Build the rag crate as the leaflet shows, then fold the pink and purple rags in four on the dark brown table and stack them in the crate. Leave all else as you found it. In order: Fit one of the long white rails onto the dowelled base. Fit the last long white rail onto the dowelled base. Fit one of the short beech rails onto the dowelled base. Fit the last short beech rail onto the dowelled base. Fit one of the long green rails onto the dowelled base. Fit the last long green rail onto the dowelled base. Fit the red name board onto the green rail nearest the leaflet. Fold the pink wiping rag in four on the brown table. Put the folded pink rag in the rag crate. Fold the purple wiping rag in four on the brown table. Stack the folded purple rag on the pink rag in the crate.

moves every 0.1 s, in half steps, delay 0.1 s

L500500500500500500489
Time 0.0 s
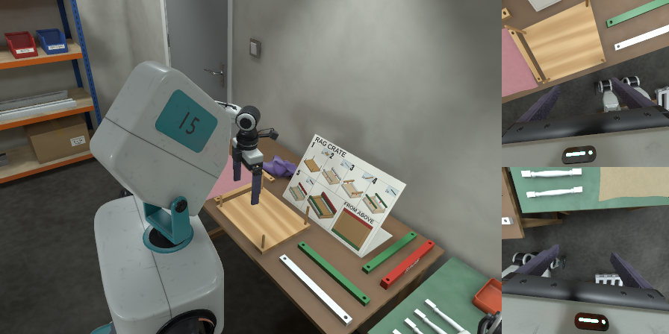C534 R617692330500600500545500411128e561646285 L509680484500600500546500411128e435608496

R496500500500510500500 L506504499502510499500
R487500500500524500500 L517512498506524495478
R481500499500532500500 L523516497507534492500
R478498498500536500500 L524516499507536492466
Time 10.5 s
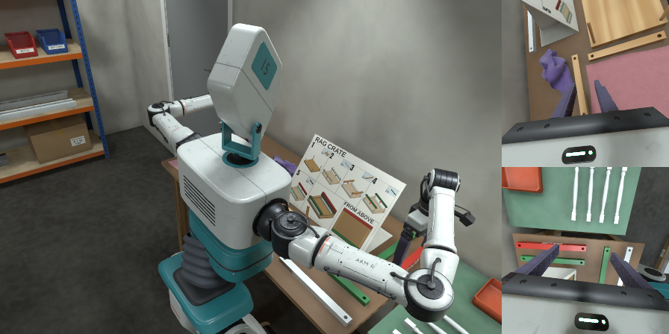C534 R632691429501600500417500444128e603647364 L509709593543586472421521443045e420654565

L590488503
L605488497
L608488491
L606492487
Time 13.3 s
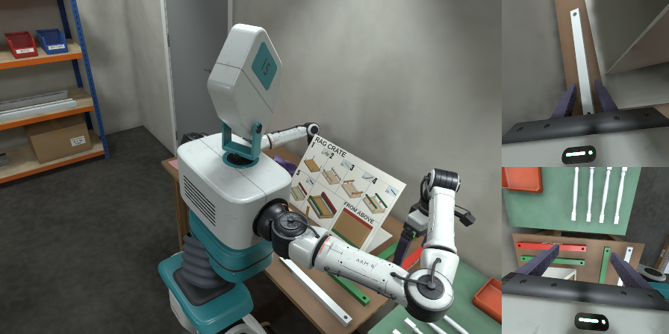C534 R632691429501600500417500444128e603647364 L604732571542587473421521443045e508680558

L501500502500500500467
hold
hold
hold
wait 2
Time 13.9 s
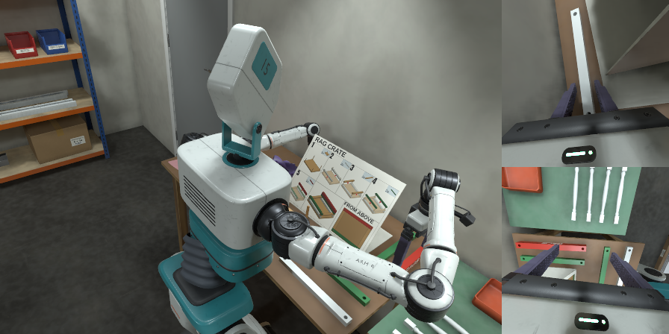C534 R632691429501600500417500444128e603647364 L605732571542587473421521443045e508680558

hold
hold
hold
hold
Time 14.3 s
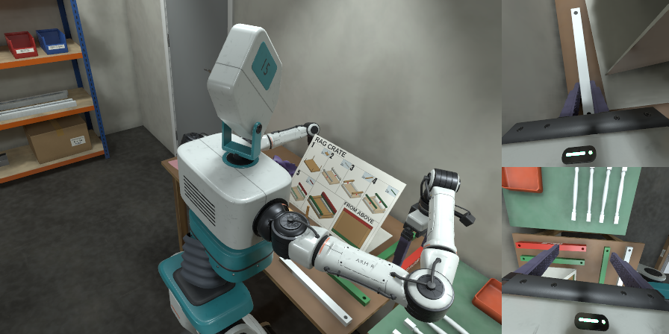C534 R632691429501600500417500444128e603647364 L605732571542587473421521443024e508680558

L500470500499498498500
L497438504
L488414520496498497500
L476406535494496497500
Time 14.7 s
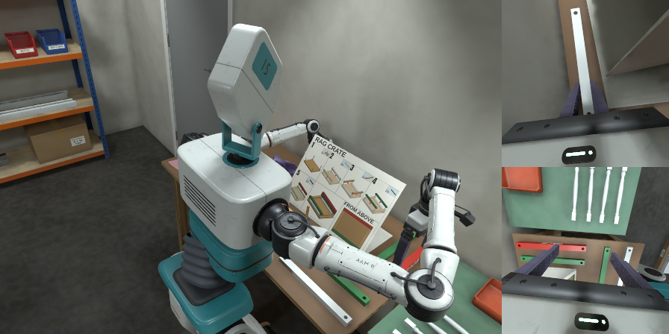C534 R632691429500600500417500444128e603647364 L604726572543586473421521442024e507679559

L467402544494498497500
L466402543495500498500
L467402540496500500500
L467400533496500500500
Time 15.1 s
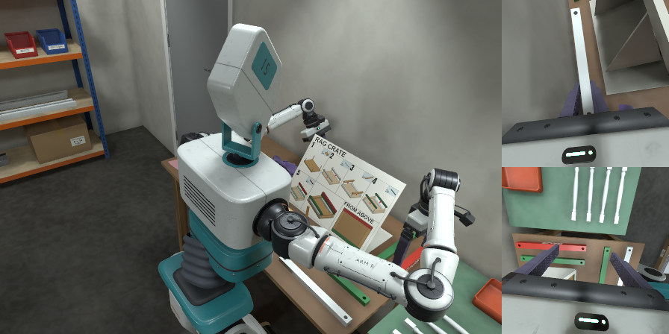C534 R632691429501600500417500444128e603647364 L599708579545584471423521440024e505669564

L468396521496500502500
L470394511496502502500
L470394498497502504500
L467396488496502505500
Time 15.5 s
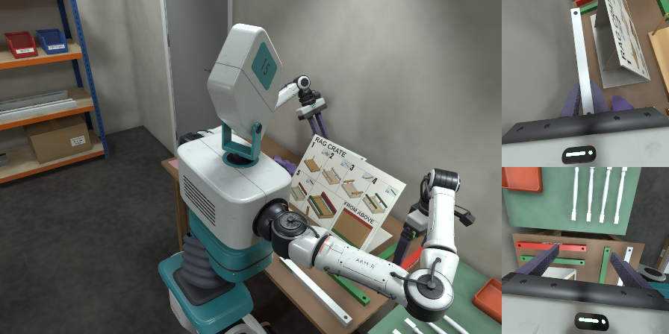C534 R632691429501600500417500444128e603647364 L591683586544584468422518440024e505656566

L461400473497504506500
L455410458497506506500e485460506
L444434441497508506500e464484521
L435464428495510507500e446506530
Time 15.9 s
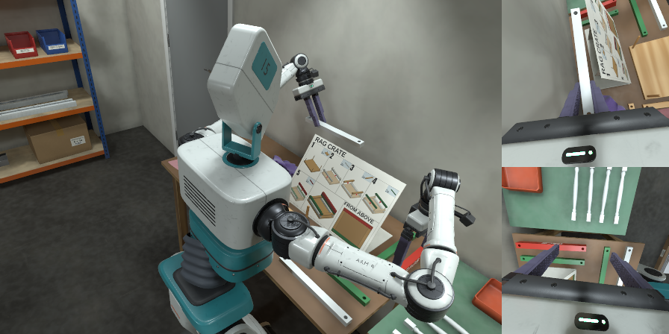C534 R632691429500600500417500444128e603647364 L584663581541585465420514441024e504644567

L437508422494510510500e433526532
L441546422494508510500e423534533
L451574428496506509500e423532529
L457588435496506509500e431536520
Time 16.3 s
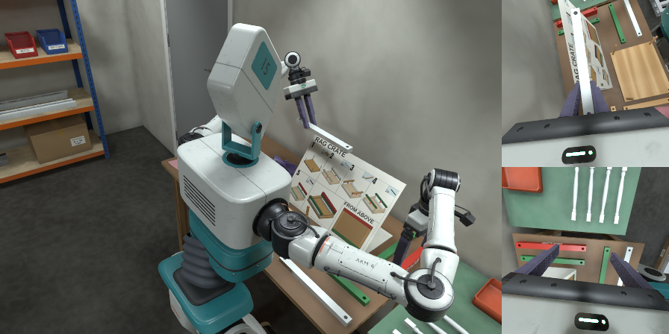C534 R632691429500600500417500444128e603647364 L569661564533587462416508446024e490648574

L463596442496506509500e447548512
L468598447497504508500e456548507
L473592453498504505500
L476578458498504505500
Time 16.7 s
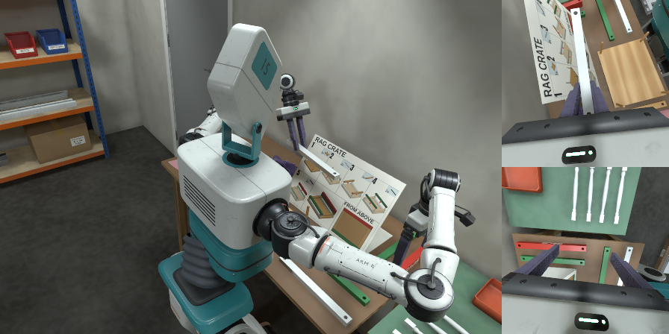C534 R632691429500600500417500444128e603647364 L561680552526588460414502449024e478657577

L485546476
hold
L499500498
hold
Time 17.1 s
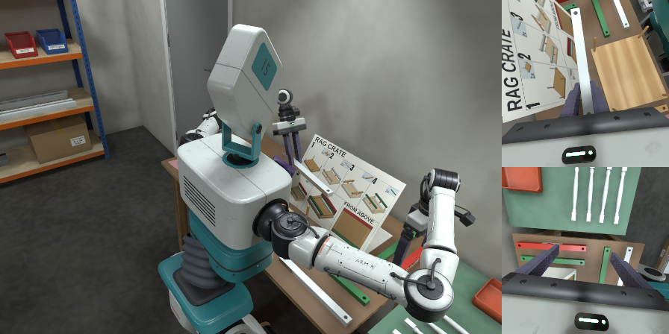C534 R632691429501600500417500444128e603647364 L558691546523588459413500450024e474662577

B499500501
B490500511
B475499526
R496498500 B462499540
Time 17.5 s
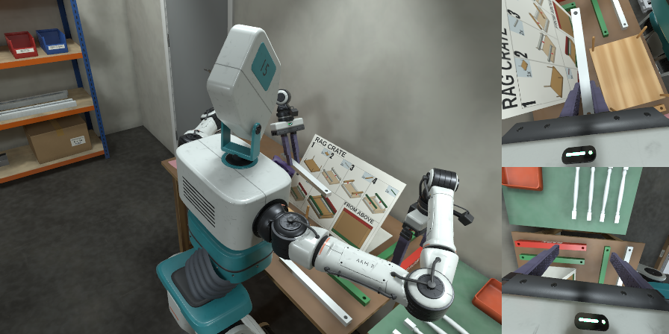C534 R631691430500600500418500443128e603647364 L556691546523588460414499449024e471662576

L495496498 B457499545
B463499539
B477499524
R504502500
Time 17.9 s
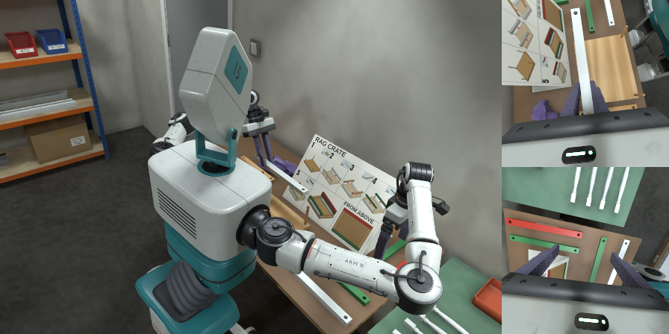C534 R619690436501600500426500433128e600647367 L530691542529588463421501439024e443662562

L505502502
hold
hold
hold
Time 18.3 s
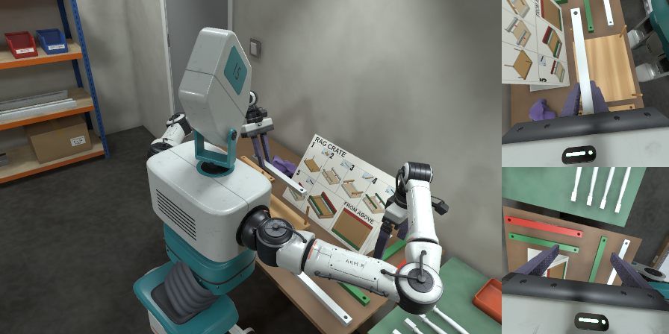C534 R618691436500600500427500432128e599647368 L528691541529588463421500438024e440662560

hold
hold
R475516495503502505482 L518520500
R449532488506504512460 L534542500
R433542483510506515460 L538554500
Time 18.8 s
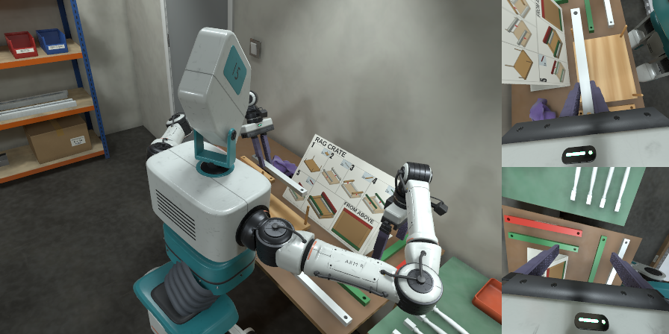C534 R616692436499600501426500432128e599648366 L529692542529588463422500438024e441663560

R423546482512506519460 L535548502
R417548483513506520460 L521530501
R417550483513506520461
R418550482513504520500
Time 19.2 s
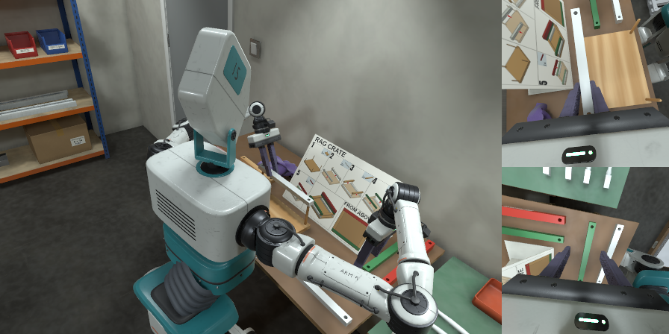C534 R602701433488599508424496435074e592651355 L536702541529588463421499438024e446667559

R419550483513504520500
R419550483515506519500
R422548484514506518500
R434546489514504518500
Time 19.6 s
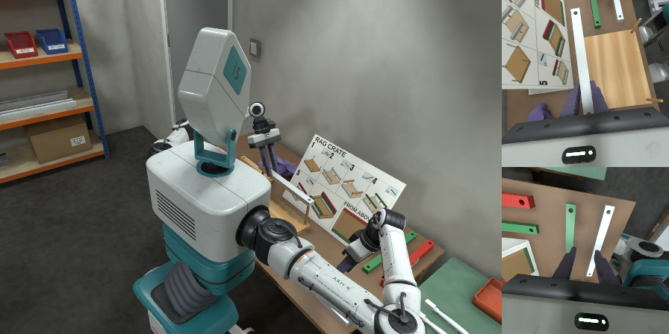C534 R582713429474594520422491438045e581651343 L536702542529588463421500438024e446667559

R449542497513502516500e472502476
R470524500
R491506500
hold
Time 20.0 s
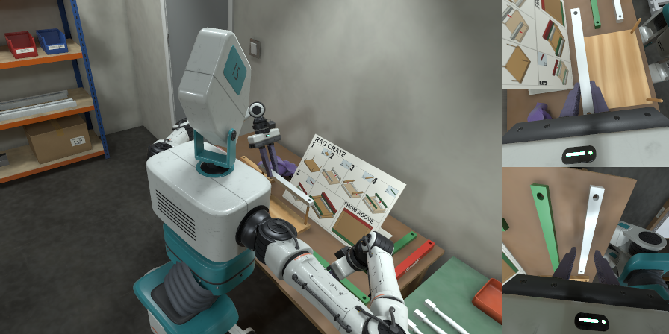C534 R571721428465589528422488439045e575651337 L536702542529588463421500438024e446667559

hold
hold
hold
R490524507 L502508499
R481548515 L502514499497500499500
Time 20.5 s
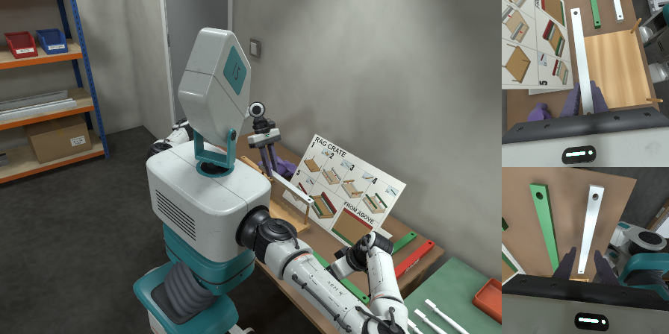C534 R571721428465589528422488439045e575650337 L536702542529588463422500438024e446667559

R479554516 L503518501
R482544514500500500467 L503520501
R488524506 L500528500
R496508502 L500538500
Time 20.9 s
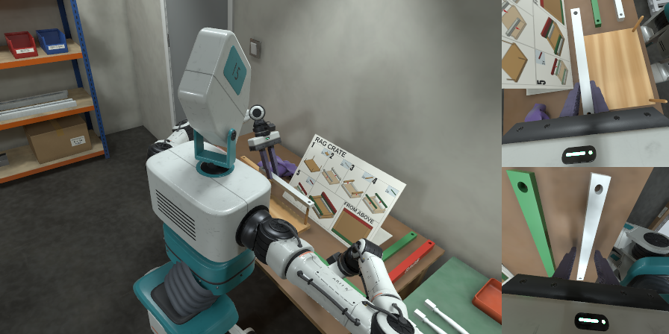C534 R567731430465589527422488439045e579651341 L537705542529588462421499438024e446669558

L500552500
L500564500
L500568500
L500566500e493518495
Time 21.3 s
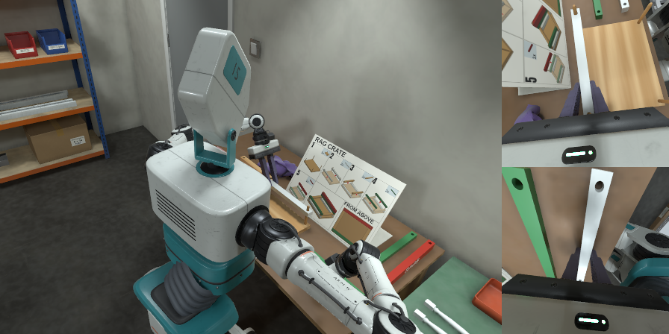C534 R566733431465589528422488439024e580651341 L537717542529588462421499438024e444674557

L500550500
L500534500
L500516500
hold
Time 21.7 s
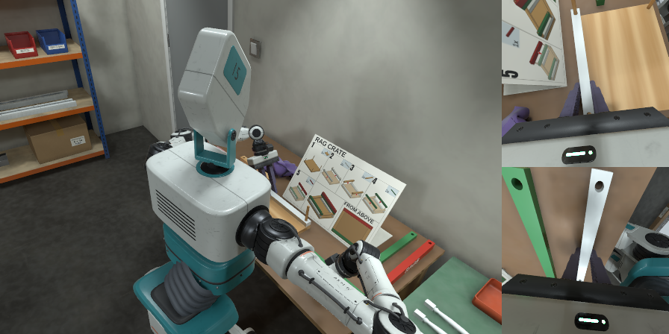C534 R566733431465589528422488439024e580651341 L537728542529588462422500438024e443677556

hold
hold
hold
R503500501
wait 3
R500470504 L500506500501500502518
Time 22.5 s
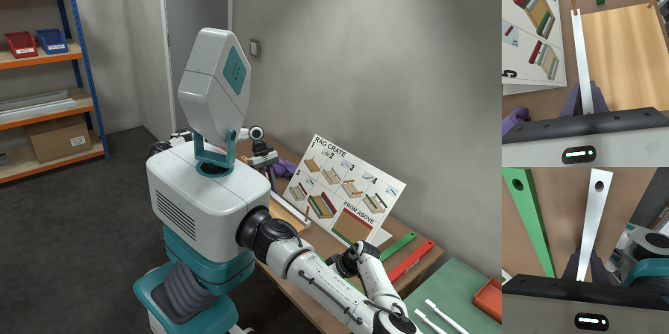C534 R566733431465589528422488439024e580651341 L537728542529588462422500438024e443677556

R498444517 L500500500
R487448549502500499500 L500474500
R476462584504500498500 L499438503503500501500
R465470602504500498500 L499412519507498505500
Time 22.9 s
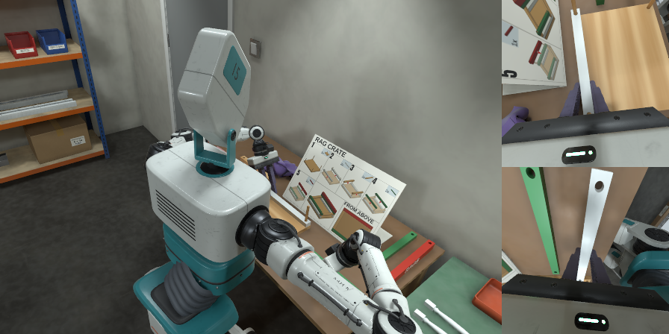C534 R566725434465590528422489439024e582652343 L536728542528588462422499438024e444677556

R456474602503500496500 L494406537511498512500
R448476595504500498500e565506608 L490414559515498515500
R442474591505500497500e555496614 L484432578516500514500
R432472585e545492621 L475468594517500516500
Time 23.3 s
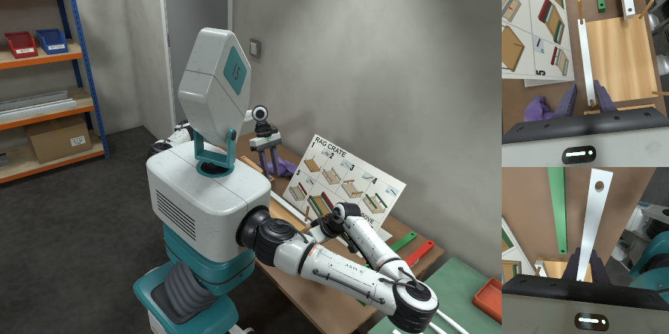C534 R556719457467590529422491438024e599654366 L535707549523593470423499437042e449666559

R423474578504500498500 L469504604519500515500
R421474573504500498500 L464530604518502513500
R416476568504500498500 L462548601518502513500
R412478564504500498500 L466556599520502512500
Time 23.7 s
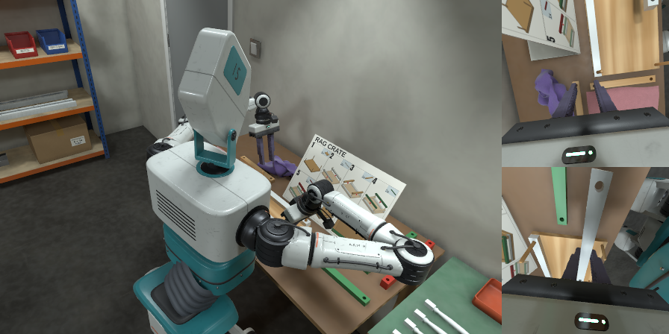C534 R543714473469590531422494438024e606653394 L530704568514597480423498437042e452660559

R408482561504500498500e481480636 L467558596520502512500
R405486556504500498500e467478632 L471558583520502512500
R405492552504500498500 L476554567519502510500
R414504543505500497500 L486534539513502507500
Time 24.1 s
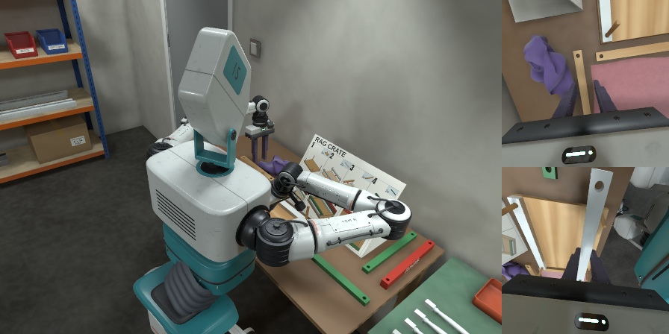C534 R523709487471590532422497438024e602648425 L523716589504600493422499438042e455661559

R430512534
R460510519
R488504506
R500500500
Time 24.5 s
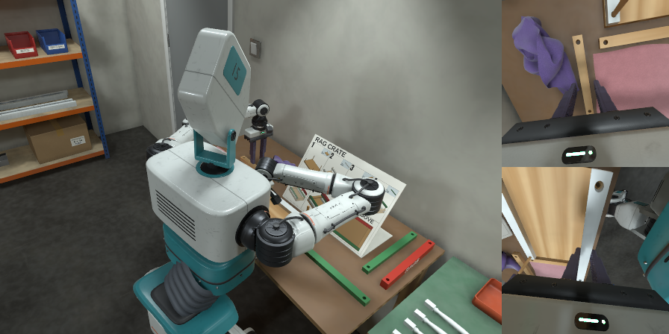C534 R506710496473590534421500438024e593648444 L520722596500600500421500439042e456662559

hold
L500506500e498494501
R502506499 L500528500
R504514498499500498500 L500550500
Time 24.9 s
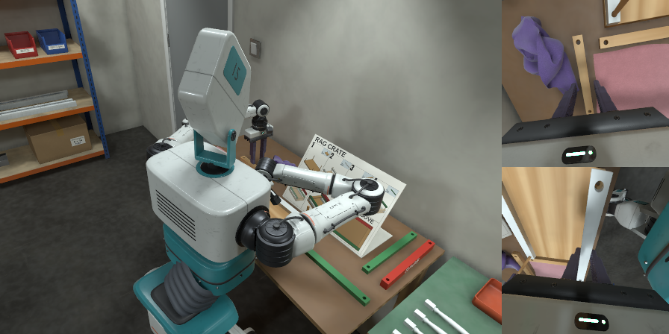C534 R506710496473590534421500438024e593648443 L520722596500600500421500439042e455662559

R504518498 L501558497
R502520499 L502550499500500500470
R500530500 L500530500
R502544499
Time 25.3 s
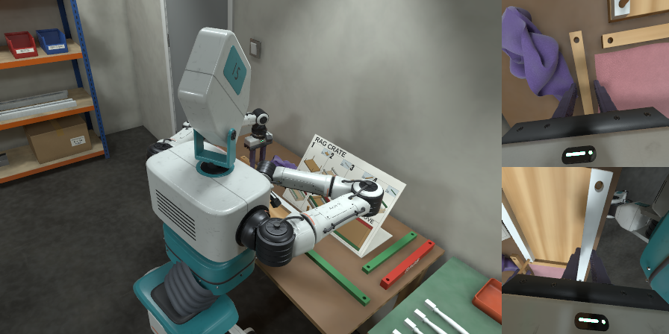C534 R506714495473590534421500438024e593650444 L520733595500600500421500439042e456666558

R502552499
R501554497
R501544497
R501528497e500512500
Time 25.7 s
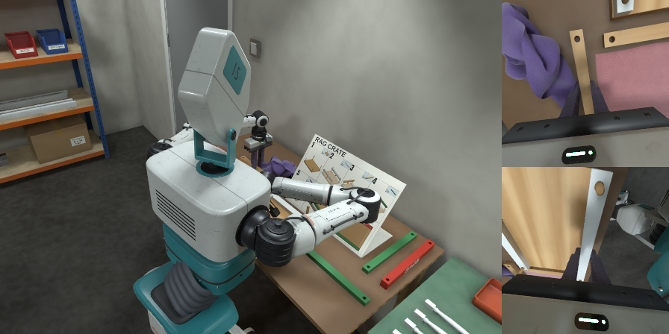C534 R506723496473590534421500438024e593658443 L520734596500600500421500439024e455667558

R501512497e499496503
R501504497e499494503
hold
hold
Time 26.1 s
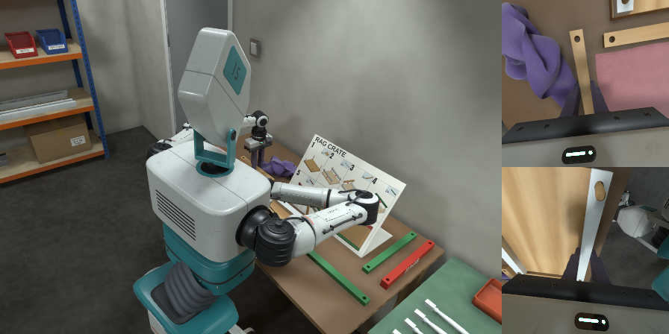C534 R506728495473590534421500438024e593659444 L520734596500600500421500439024e456667558

hold
R502500499499500498518 L499474498500502500500
R502496499 L496450497500506500500
R502470499 L490450494500518500500
R505444497497504499500 L480464488500532500500
